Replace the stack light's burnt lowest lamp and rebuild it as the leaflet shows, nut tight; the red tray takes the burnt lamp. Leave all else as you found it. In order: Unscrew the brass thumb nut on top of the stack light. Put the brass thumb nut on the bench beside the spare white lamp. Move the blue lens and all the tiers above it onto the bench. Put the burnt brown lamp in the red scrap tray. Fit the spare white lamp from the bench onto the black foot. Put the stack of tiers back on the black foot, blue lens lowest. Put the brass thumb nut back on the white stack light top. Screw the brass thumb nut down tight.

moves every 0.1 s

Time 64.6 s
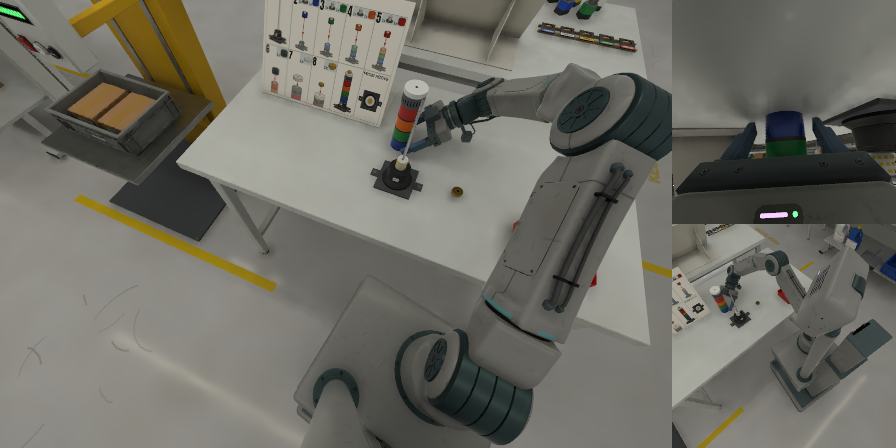C564 R546643386423564504495500400080e587559309 E533563

R491501500
hold
hold
hold
R500499500500500500469
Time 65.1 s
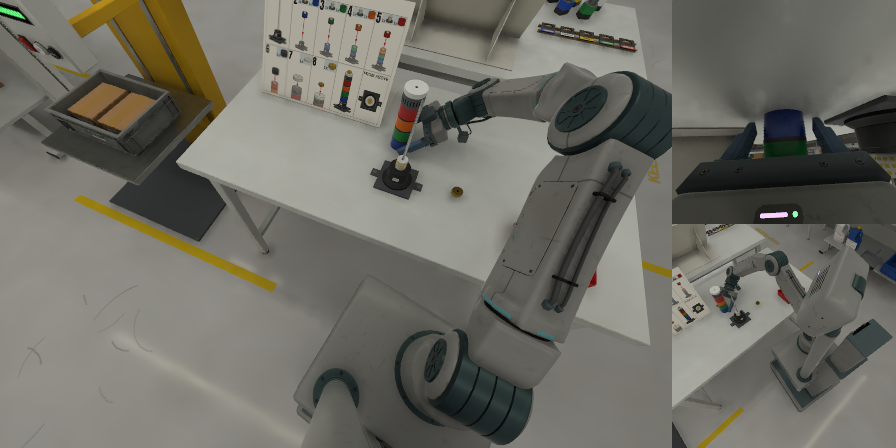C564 R545643386423564504495500400080e586559310 E533563

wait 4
R500500500500500500492
hold
hold
R500490500
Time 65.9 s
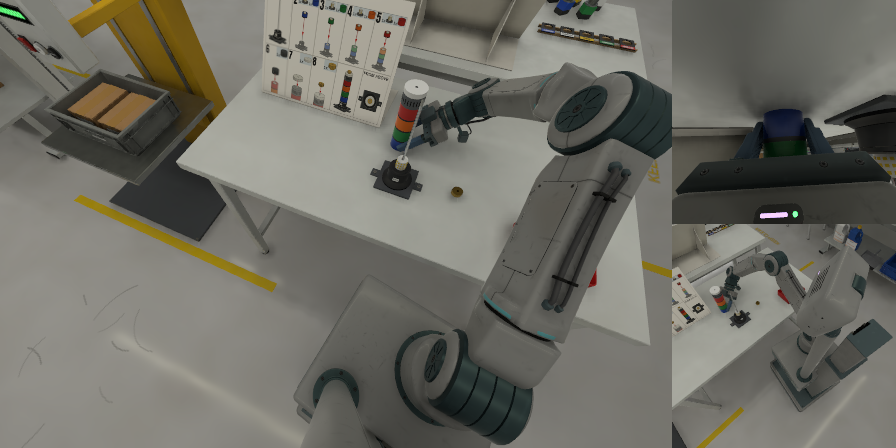C564 R545643386423564504495500400055e586559310 E533563

R500478500
R500464500
R500456499
R500452500
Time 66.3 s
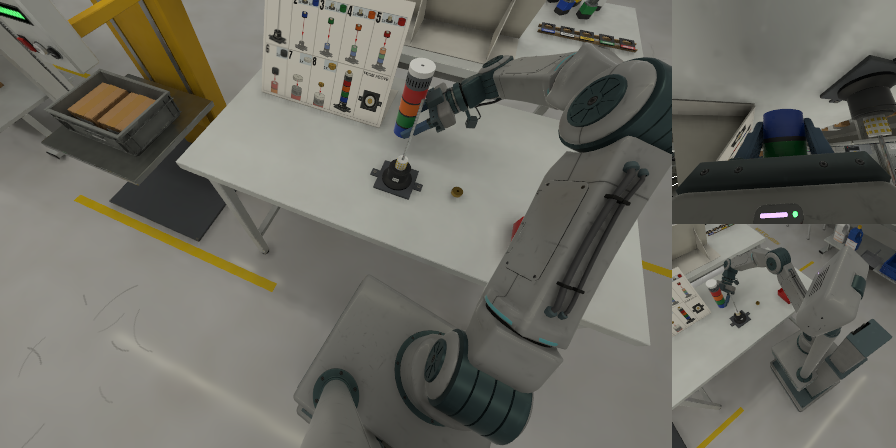C564 R545628386424564504495500400055e584553306 E533563

R500452500
R500452500
R500452499
R500452499
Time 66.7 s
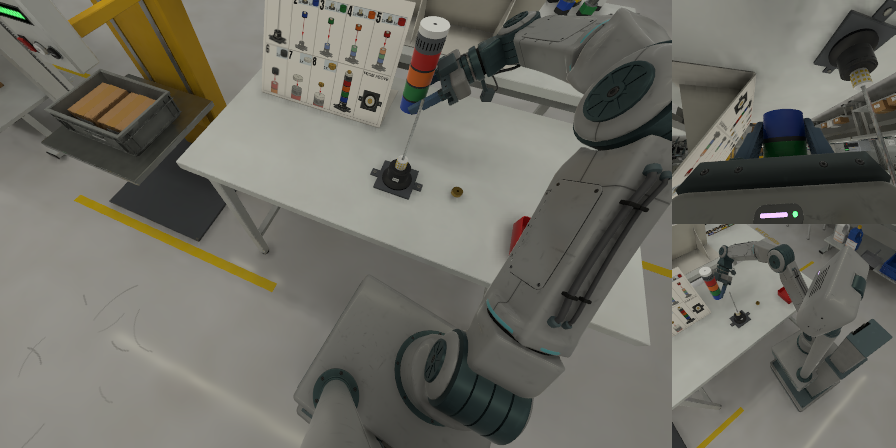C564 R545609386424565504495500400055e581546301 E533563

R500453499
R499452499
R499452498
R499455494
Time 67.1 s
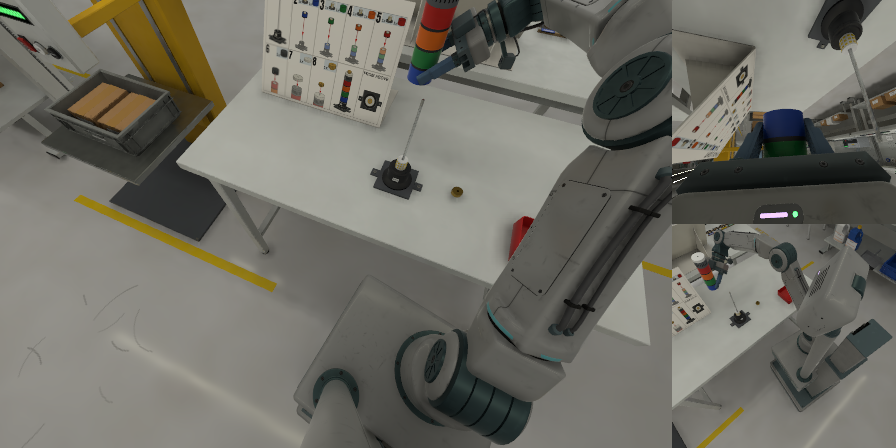C564 R545589386424565504494500400055e579541297 E533563

R500460487
R500469478
R500480472
R500490475
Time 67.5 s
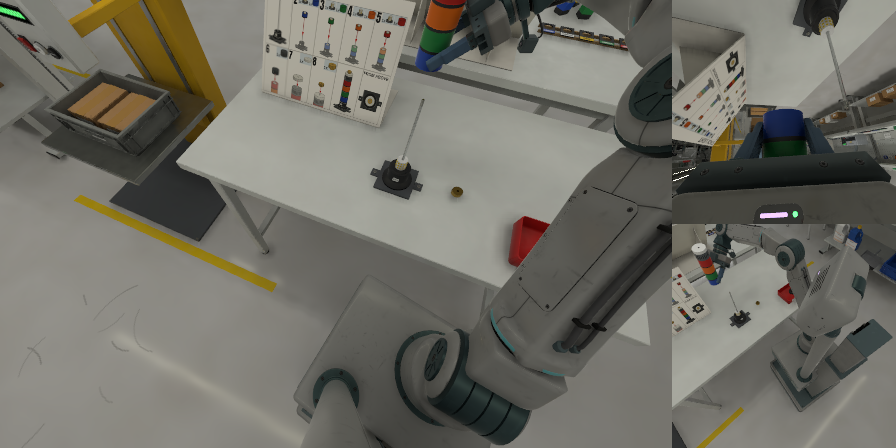C564 R545578377424564504494500400055e577534289 E533563

R500496482
R500500491
R500500496
hold
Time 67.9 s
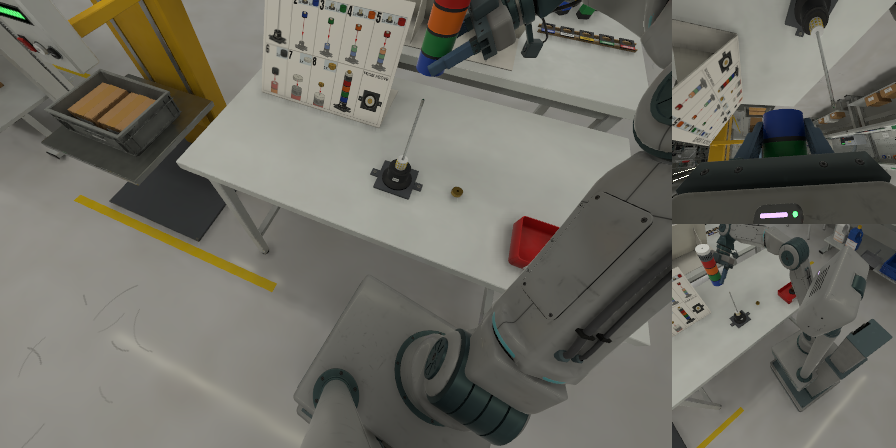C564 R545578373424565504495500400055e576531284 E533563

hold
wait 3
R498499492
R496499483501500501500
R492498472
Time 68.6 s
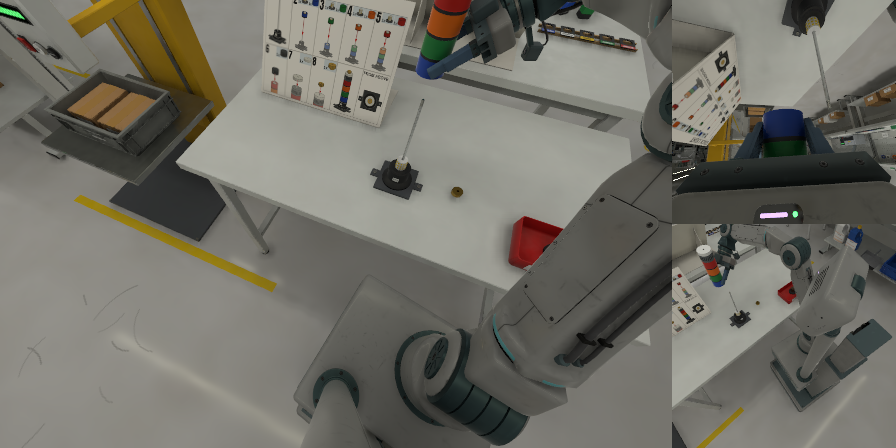C564 R544578370423564504495500400055e575529281 E533563

R491498466
R491499466
R492500471
R495503480
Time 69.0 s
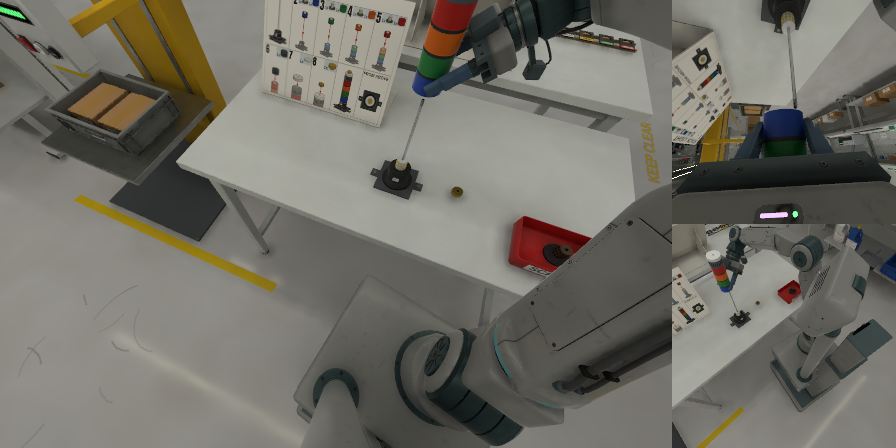C564 R540578357423564505494501400055e570523269 E533563

R497507488
R499515494
R500520498
R500519500
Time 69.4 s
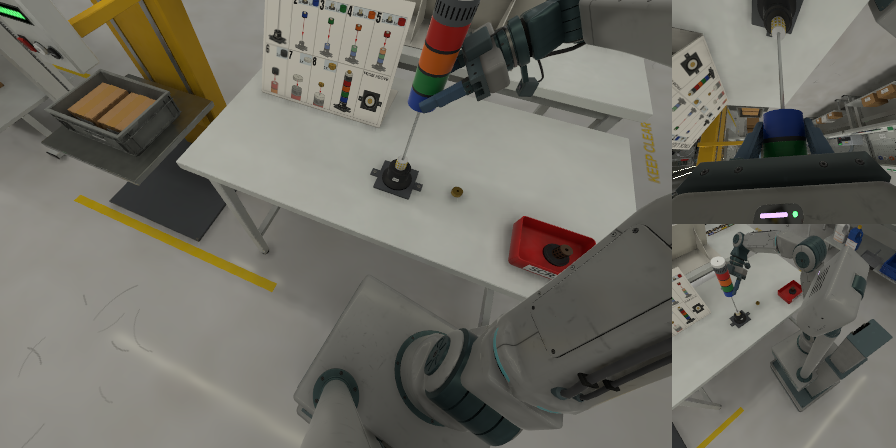C564 R539584353423564504495500400055e569522268 E533563

R501513500
R501506499
R501502500
hold
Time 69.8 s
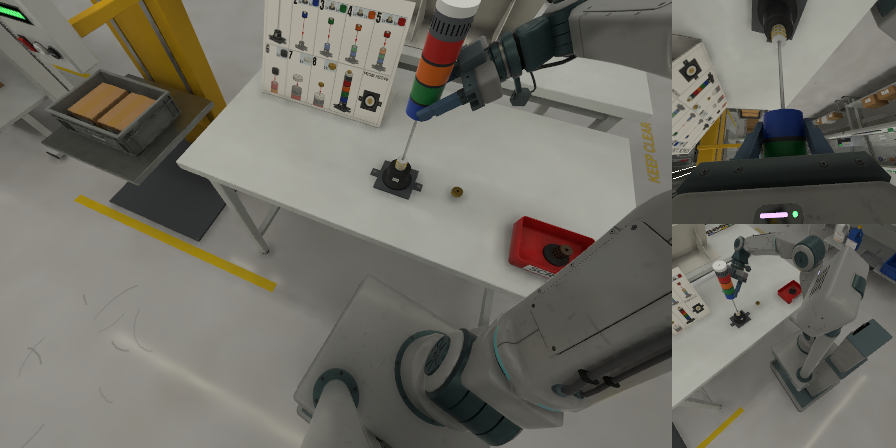C564 R539587353423564504495500400055e569522269 E533563

hold
hold
R500501500
R500504500
R500505500
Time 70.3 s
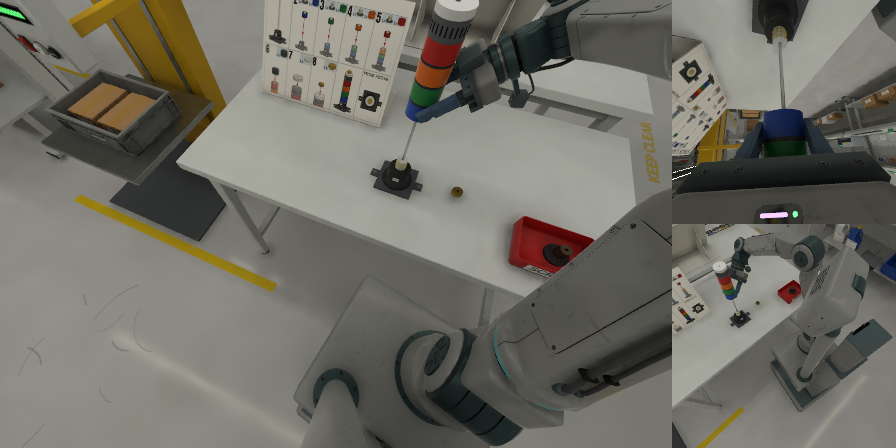C564 R539589353423564504495500400055e570522269 E533563

R500504499
R500503499
hold
hold
hold
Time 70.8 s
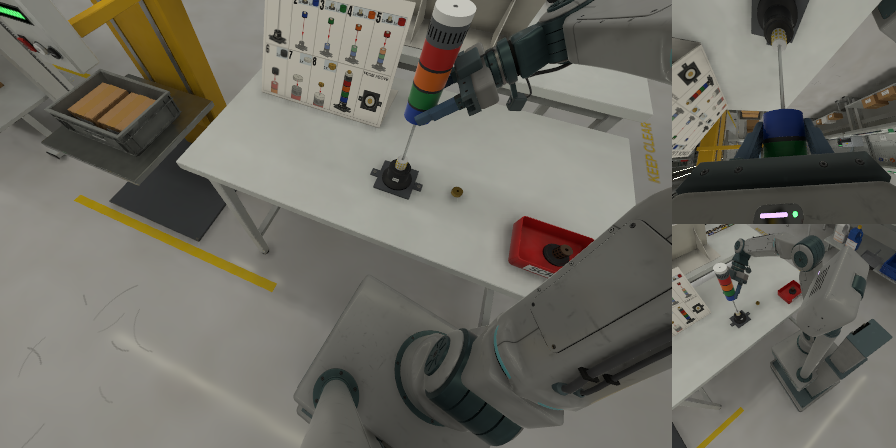C564 R539590353423564504495500400055e570523269 E533563

R501508500
R500517500
R500525500
R500527500
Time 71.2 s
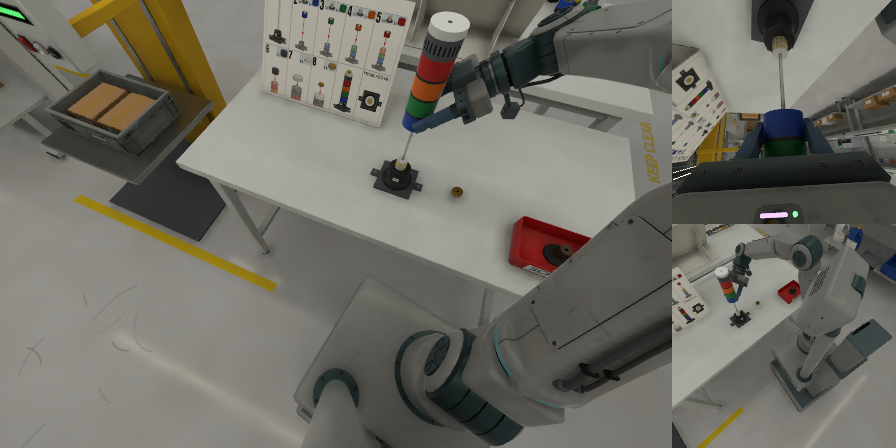C564 R539596353423564504495500400055e571524271 E533563

R501529500
R500529500
R500529499
R500529499
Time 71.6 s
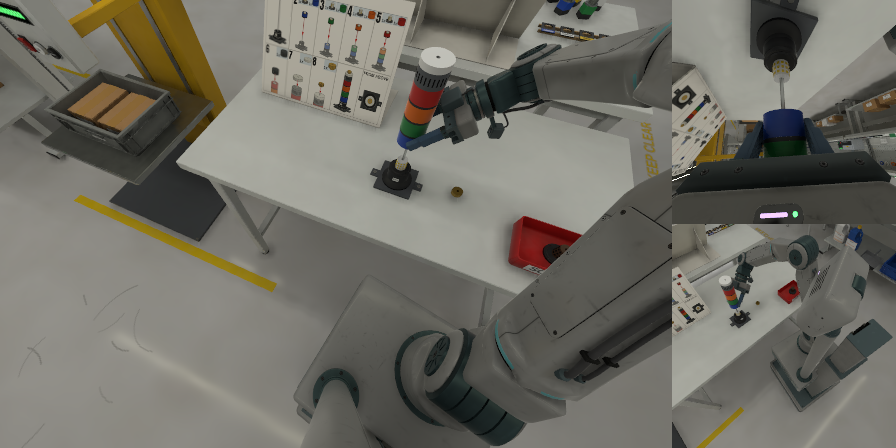C564 R539609353423564504495500400055e574526276 E533563

R500530499e511509511
R500530500e512510512
R500528500
R500526499
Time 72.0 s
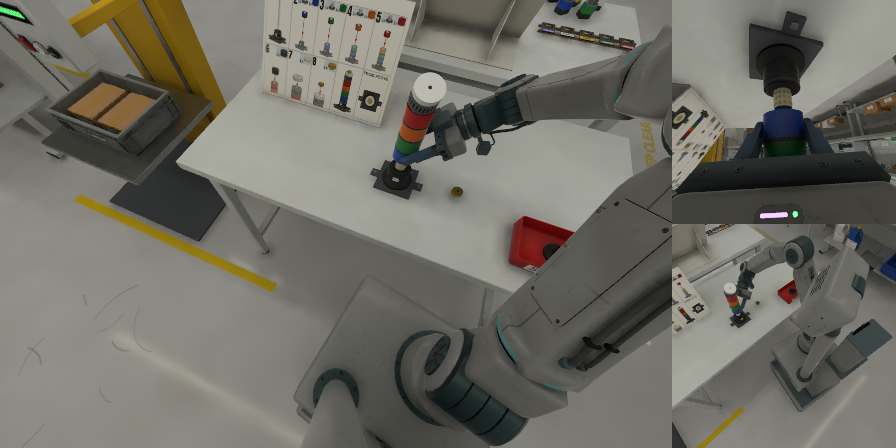C564 R539621353423564504495500400055e578530281 E533563

R500521499
R500516500
R500511500
R500508500
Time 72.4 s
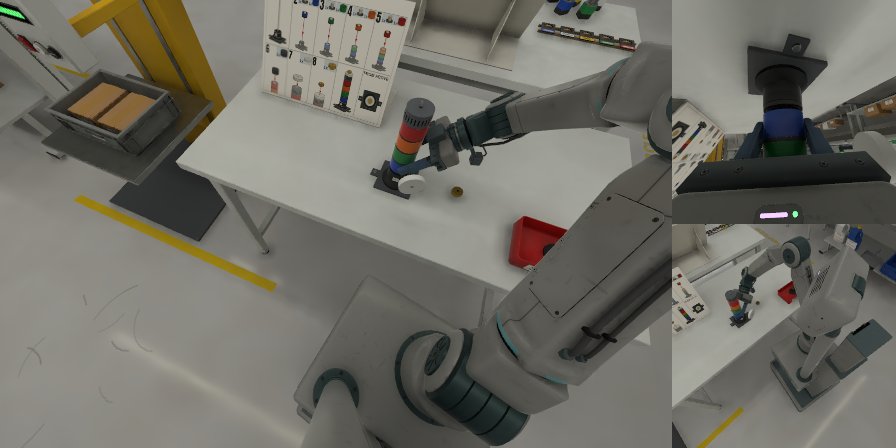C564 R539628353423564504495500400055e581533284 E533563

R500504499
hold
hold
hold
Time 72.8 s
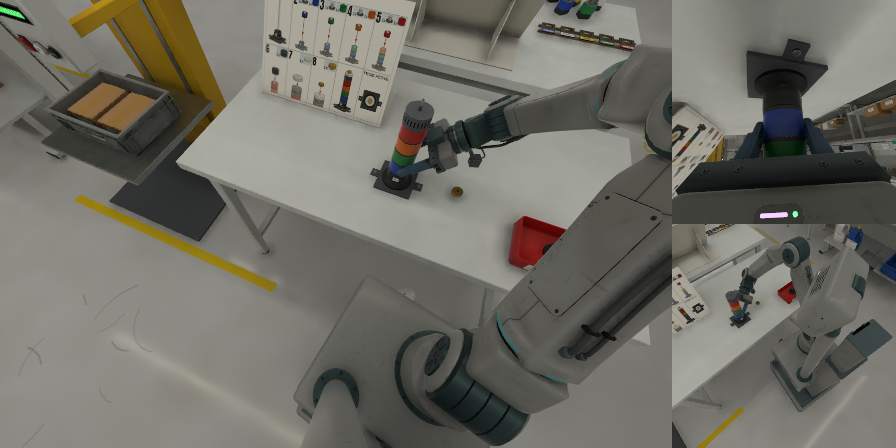C564 R539630353423564504495500400055e581533285 E533563

R500500500500500500523
hold
hold
hold
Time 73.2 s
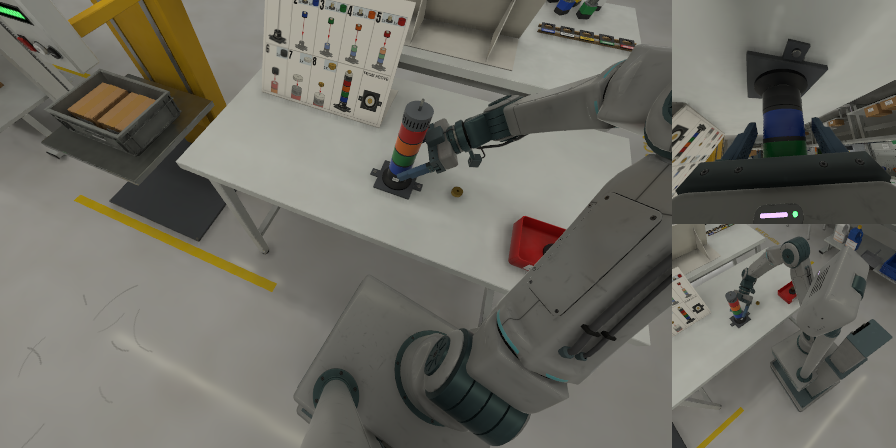C564 R539630353423564504495500400078e581533285 E533563

hold
hold
hold
hold
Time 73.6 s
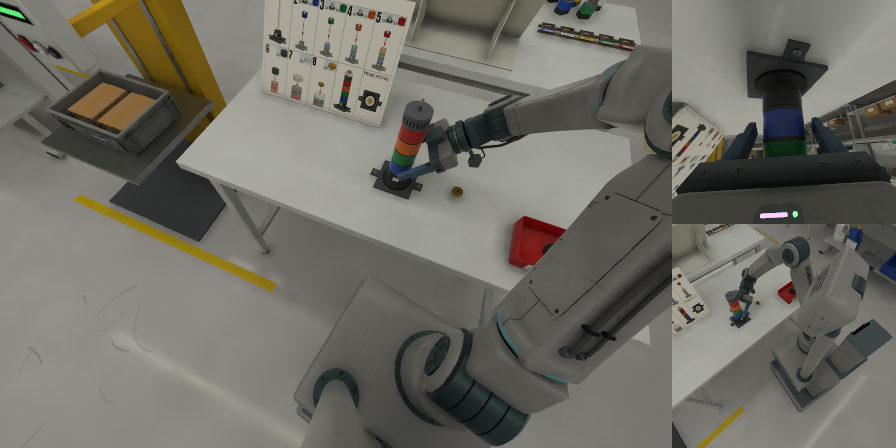C564 R539630353423564504495500400078e581533285 E533563

R503500500
R513499499
R526498498500500498500
R538498495499500492500
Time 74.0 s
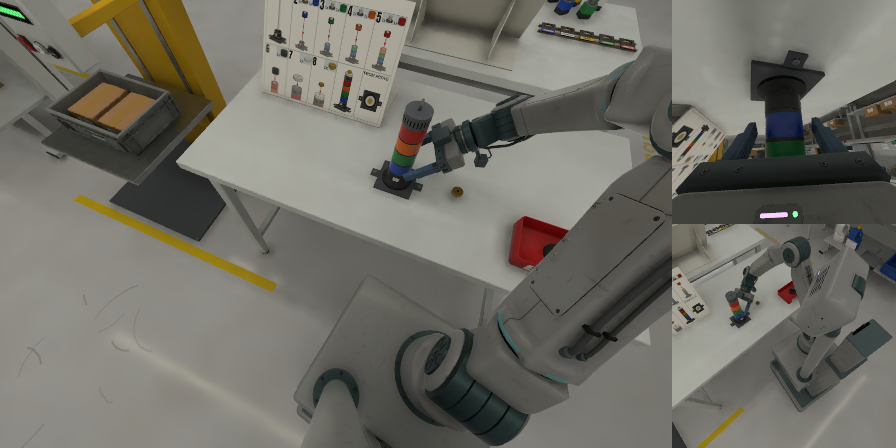C564 R544629353424565504495500400078e582533284 E533563

R544501491499500485470
R543505487498500475500
R540509485497500466500
R537509485497500462500
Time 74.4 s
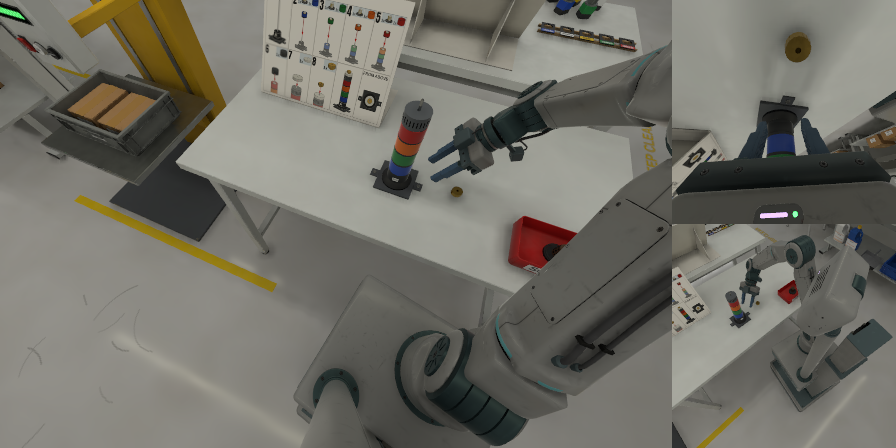C564 R562631348449586502495500400048e576528278 E533563

R537509485498500462500
R534509486498500466500
R529508489498500473500
R522509494499500483500
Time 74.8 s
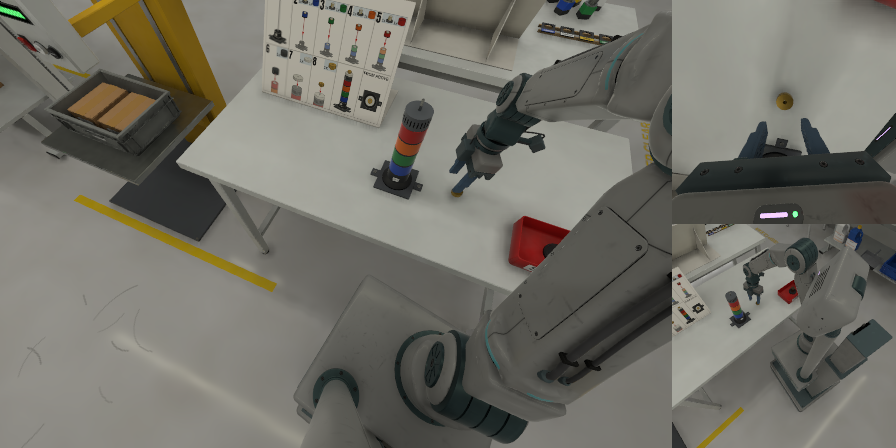C564 R576635343493600500495500400048e565524274 E533563

R515509497499500492500
R507506499500500497500
hold
R500500499
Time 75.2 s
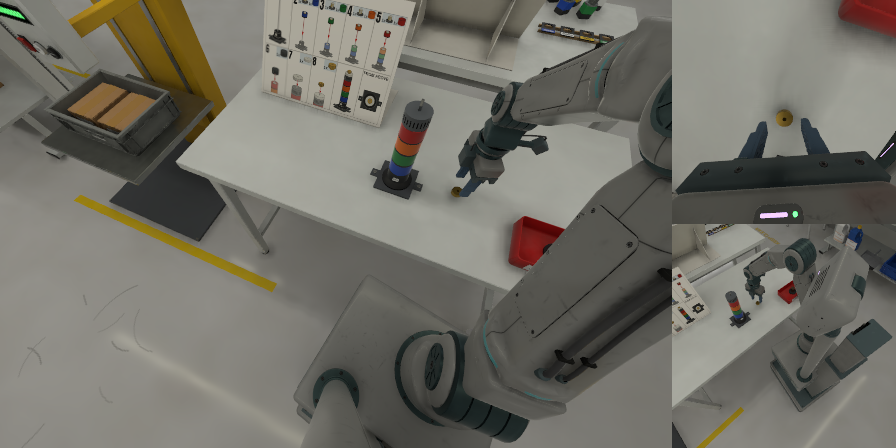C564 R580637342500600500495500400048e564524275 E533563

hold
hold
hold
R500510500
R500520500
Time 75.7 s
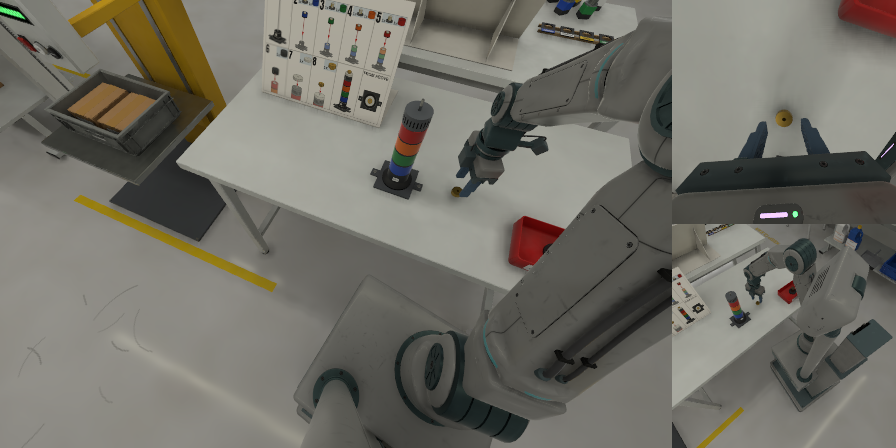C564 R580638342500600501495501400048e565524276 E533563

R500523500
R500517500
R500509499
hold
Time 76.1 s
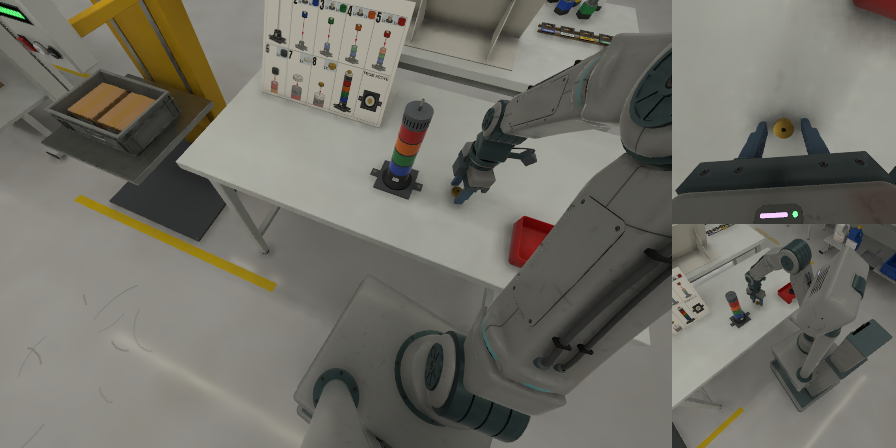C564 R580646342500600500495500400048e566526280 E533563

hold
hold
R500500500500500500471
hold
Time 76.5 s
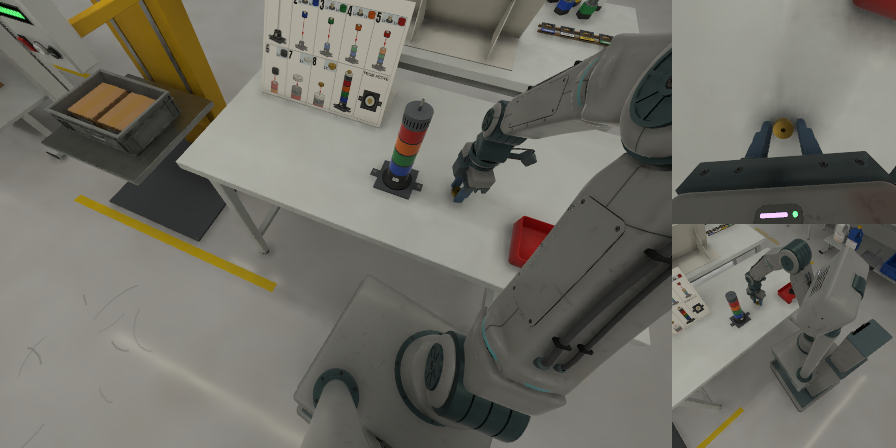C564 R580646342500600500495500400025e566526280 E533563

hold
hold
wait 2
R500484500500499500490
R500468500500497500500
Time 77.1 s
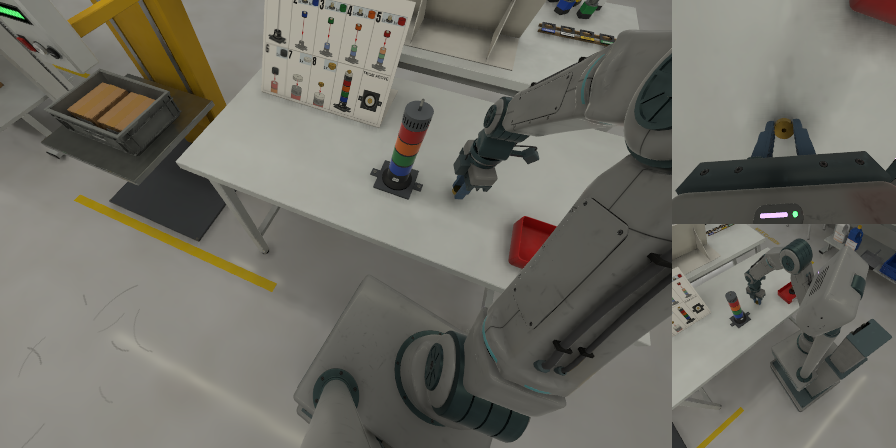C564 R580642342500600500496500400025e565526278 E533563

R500456500500486500500
R500454500500472500500
R500454500500457500500
R500455500500448500500
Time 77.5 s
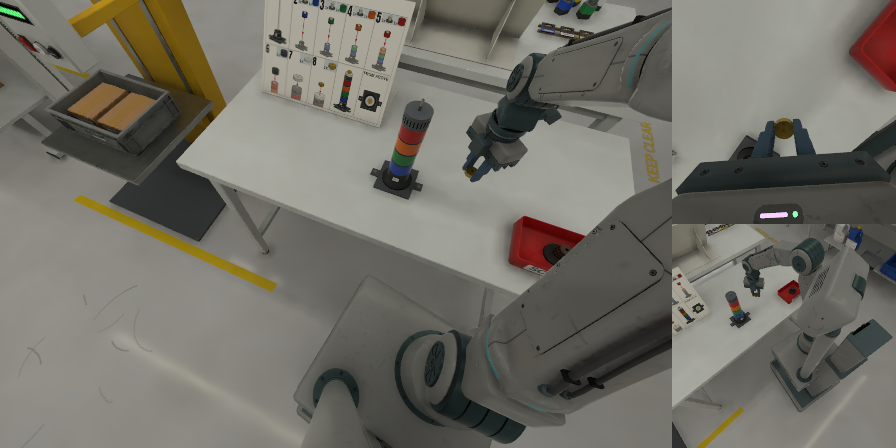C564 R580623342500600501541501409025e563521268 E533563

R500456500499443500500
R500457500500442500500
R500457500500442500500
R500457499500442500500
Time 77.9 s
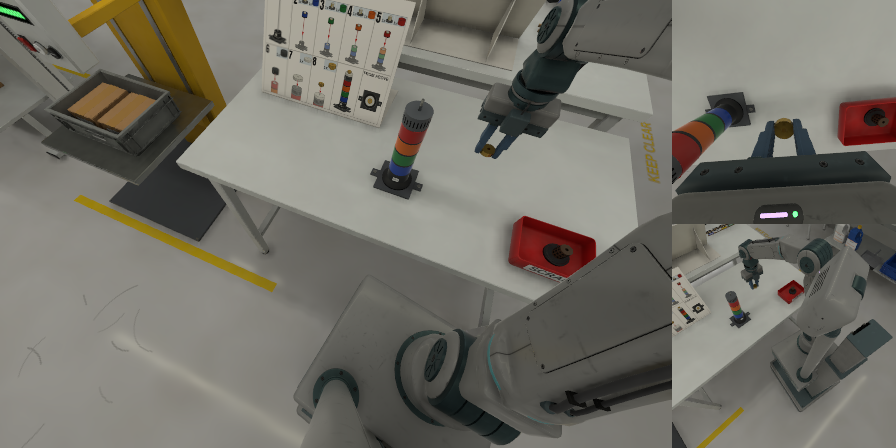C564 R580605342500600500595500469025e562519261 E533563

R500456500500442499500
R499456500500442500500
R499457500500441500500
R498460500500441500500
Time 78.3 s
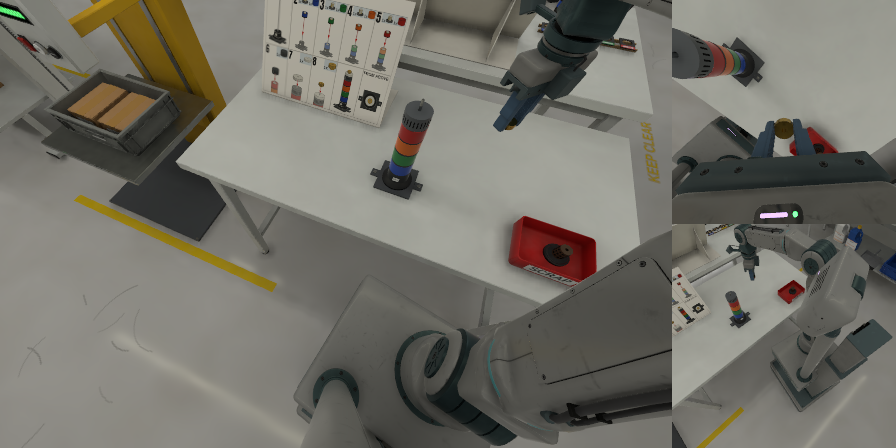C564 R580587342500600500587500550025e561518257 E533563

R492466501501442500500
R485473502501442500500
R476483503500442500500
R468492504500442499500
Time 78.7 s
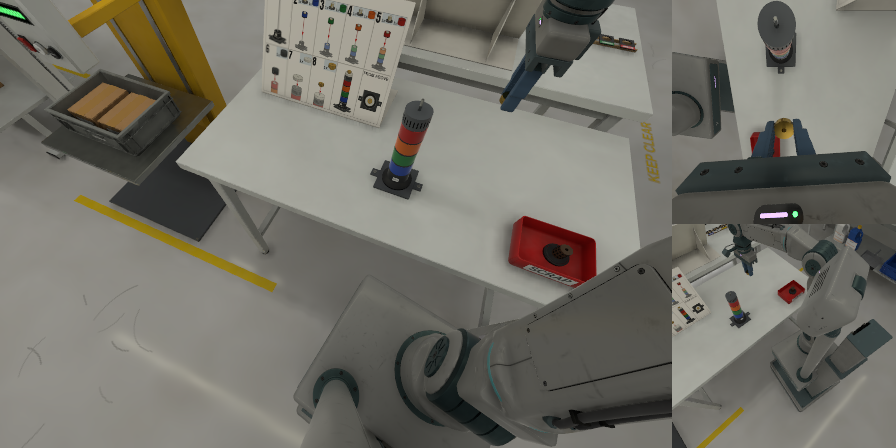C564 R572577343500600500521500598025e559517256 E533563

R461500506501442500500
R457504506501442500500
R455506506500442500500
R455506506500443500500
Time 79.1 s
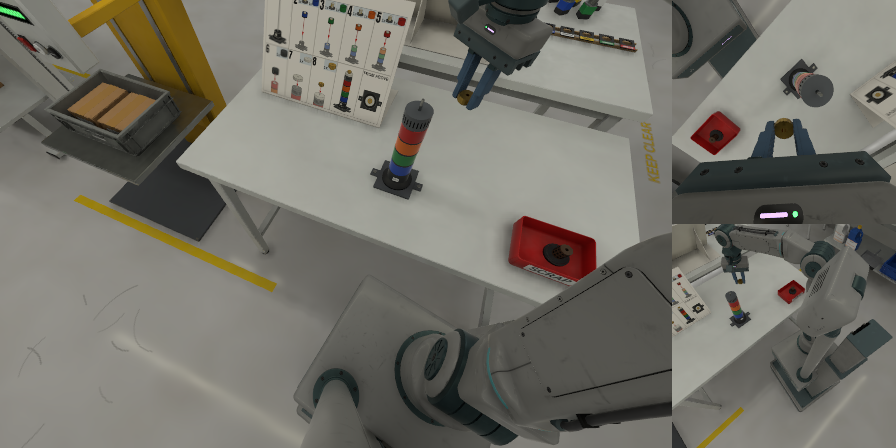C564 R554578345500600500441501581025e558518257 E533563

R458505505500447500500
R464504504501454501500
R474504504501466501500
R483502502500478500500
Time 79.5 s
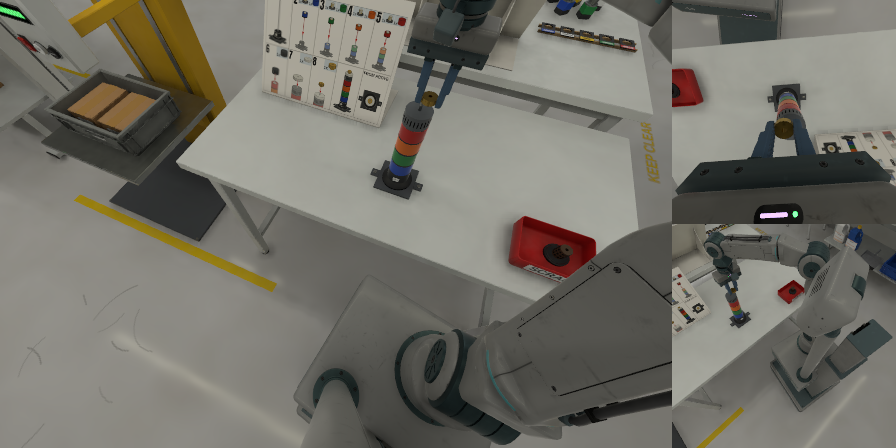C564 R541580347500600500406500535025e557518260 E533563

R491501501500489500500
R497500500
hold
R501500500500500500500
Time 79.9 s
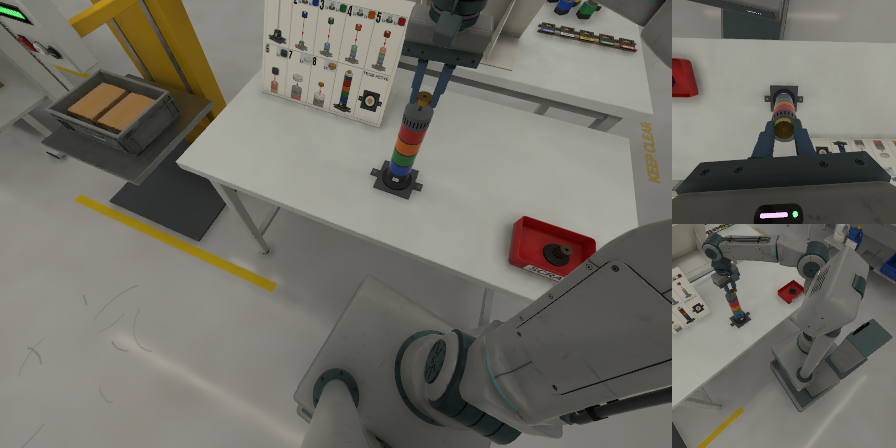C564 R539580347500600500404500528025e557518261 E533563

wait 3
E506499
E524498
E551495
E583493
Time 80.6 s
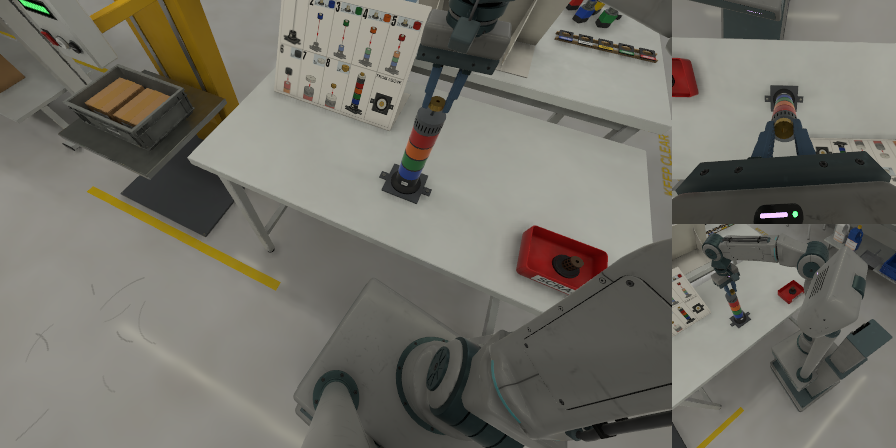C563 R548581343500600500407500536025e559518256 E537562

E613490
E638488
E656486
E666485
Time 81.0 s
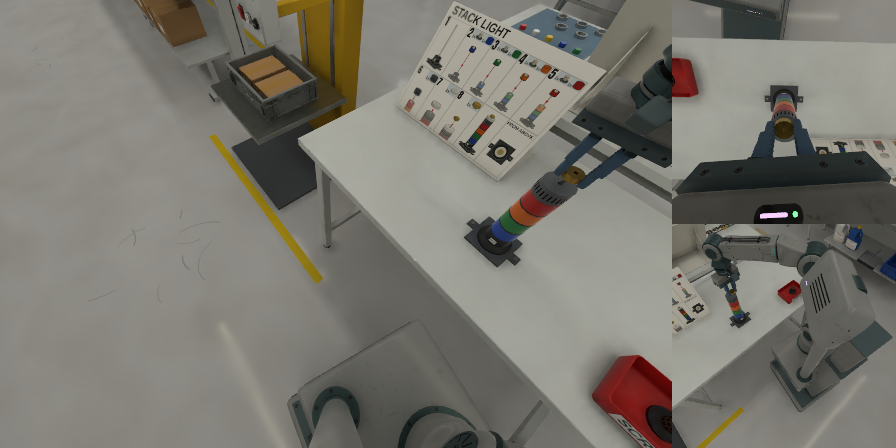C561 R599582304500600500437500578025e565519223 E567560

E668485
E661485
E646487
E623489
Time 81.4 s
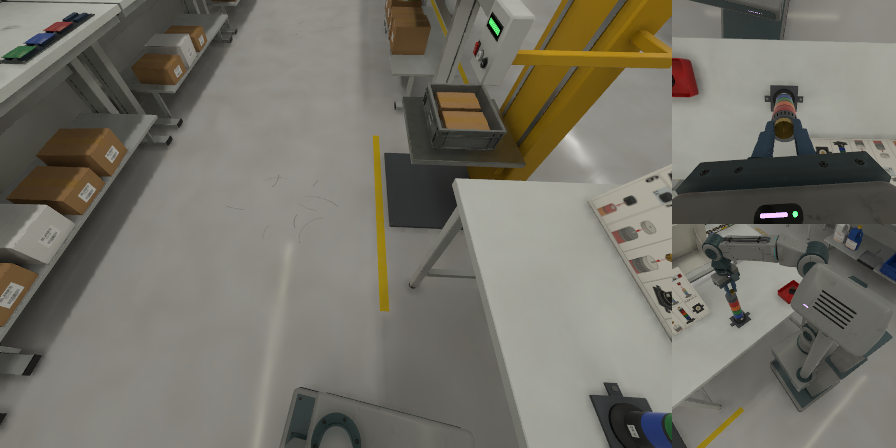C557 R626583224500600500500500600025e548521183 E607556

E593491
E559494
hold
hold
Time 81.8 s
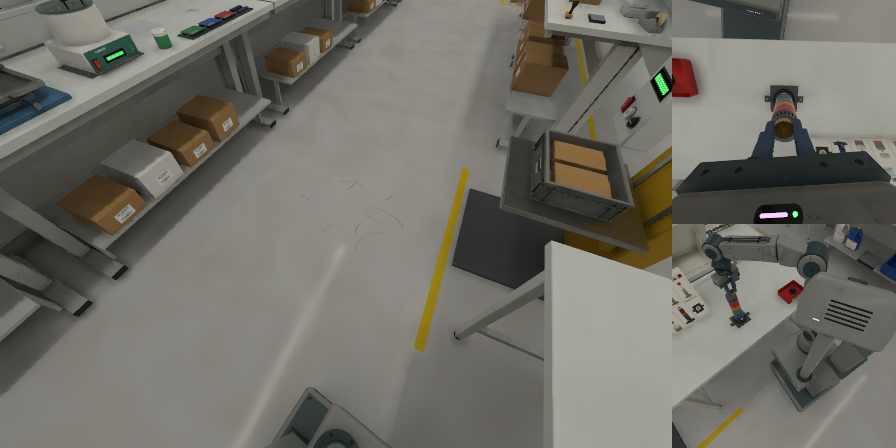C555 R618584185500600500532500595025e531522170 E625554

hold
hold
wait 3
E494500
E481500
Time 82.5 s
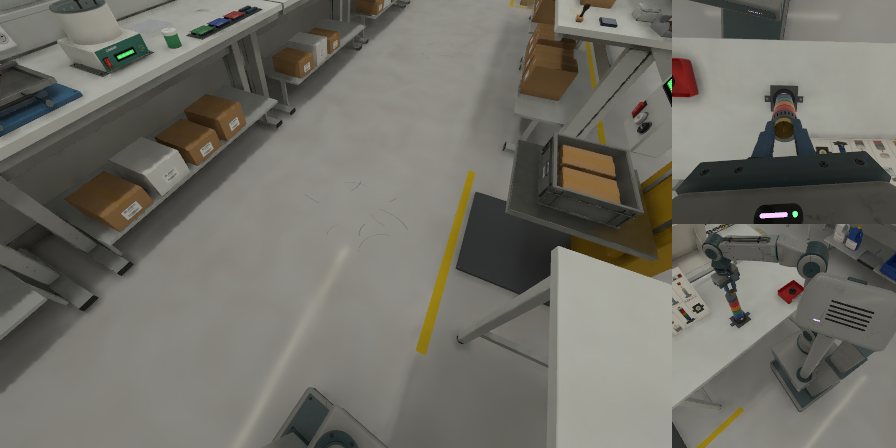C555 R618584183500600500533500594025e531522170 E626554

E460500
E437500
E413500
E391500
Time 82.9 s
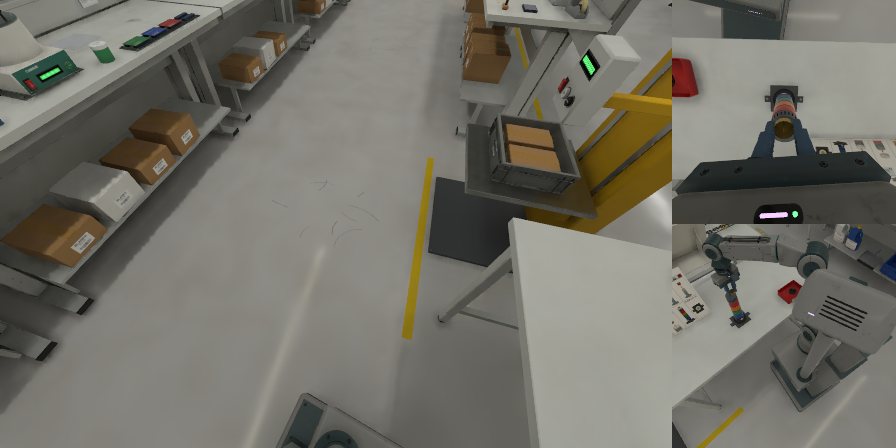C555 R623584203500600500517500599025e540522176 E616554

E371500
E353500
E337500
E325500
